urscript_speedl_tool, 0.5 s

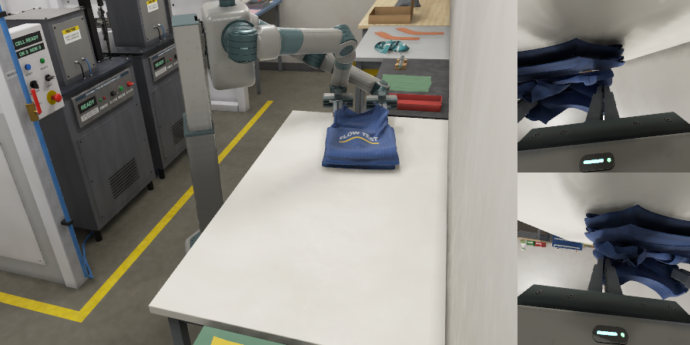R 272 777 1808, -16 23 -96, 99 0 -16, 6. L 455 777 1778, -16 14 -98, 99 0 -16, 4. Base. Camera 1687, -4 49 87, 100 7 0

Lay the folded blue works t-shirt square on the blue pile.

speedl(in_tool([0.007, -0.005, -0.005, 0.00, 0.02, -0.01]), a=5) # right
rq_move(255) # right
speedl(in_tool([0.007, 0.007, -0.005, 0.00, 0.00, 0.00]), a=5) # left
rq_move(255) # left
set_base([0.000, 0.000, 0.000])
